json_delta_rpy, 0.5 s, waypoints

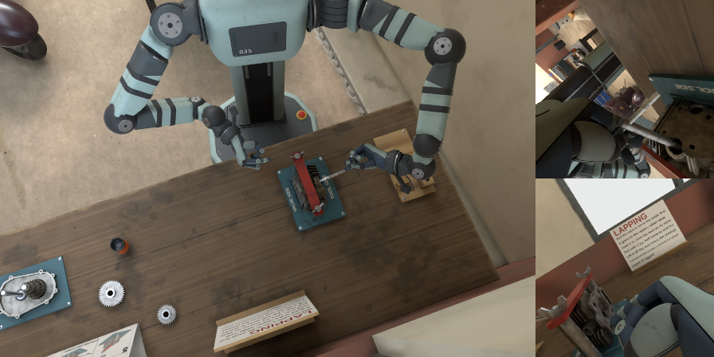R 378 -15 100, 28 94 -17, 96 -29 -1, 0, tips 17 37 67, 15 40 104, 5 37 62, -8 34 55. L 445 198 141, 18 -94 -29, 94 7 34, 0, tips 12 -51 97, 19 -36 103, 4 -26 96, -9 -37 47. Base. Camera 834 -45 1335, -31 2 -95, 13 99 -2

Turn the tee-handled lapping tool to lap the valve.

{"right": {"position": {"x": -0.6, "y": 0.9, "z": 0.4}, "thumb": {"thumb_x": 0.3, "thumb_y": -0.2, "thumb_z": 0.2}, "index": {"index_x": 0.2, "index_y": -0.6, "index_z": -0.2}, "middle": {"middle_x": 0.0, "middle_y": 0.0, "middle_z": -0.1}, "ring": {"ring_x": 0.0, "ring_y": 0.0, "ring_z": -0.1}}, "left": {"position": {"x": -15.4, "y": 3.6, "z": -5.8}, "rotation": {"roll": 11.9, "pitch": -33.6, "yaw": -14.0}, "thumb": {"thumb_x": 6.1, "thumb_y": -21.1, "thumb_z": -17.1}, "index": {"index_x": -5.0, "index_y": 15.5, "index_z": -9.8}, "middle": {"middle_x": -0.4, "middle_y": 2.9, "middle_z": -2.3}, "ring": {"ring_x": 0.1, "ring_y": 0.6, "ring_z": -0.1}}, "base": {"forward": -0.1, "left": 0.0, "turn_left": 0.0}}
